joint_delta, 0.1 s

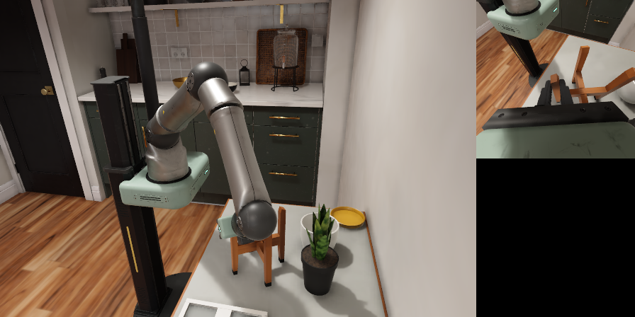R joints 38 51 -15 84 17 100 1, 358 -293 170, -40 68 -62, 86 50 0, 15. Torso joints 540. Base. Camera 537 -948 677, -22 88 -42, 97 22 -4

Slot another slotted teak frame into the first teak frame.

R500500500500500500500523
